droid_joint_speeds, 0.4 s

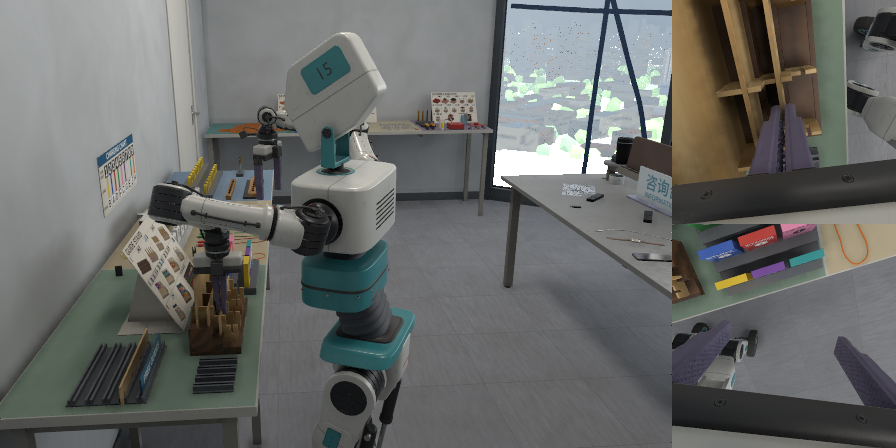R joints 129 60 -113 92 -71 101 -150, 450 -370 323, 0 0 -100, 0 -100 0, 128. L joints 107 29 -120 116 95 -64 17, 377 103 104, 0 -2 -100, -91 -42 0, 4. Torso joints 392. Base. Camera -471 1466 864, 33 -89 -31, -94 -34 0

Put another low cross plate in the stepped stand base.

[0.00, 0.00, 0.00, 0.00, 0.00, 0.00, 0.00, 0.00, -0.01, -0.03, 0.00, -0.02, 0.01, -0.02, 0.00, 1.00, -0.001, 0.000, 0.000, 0.000]
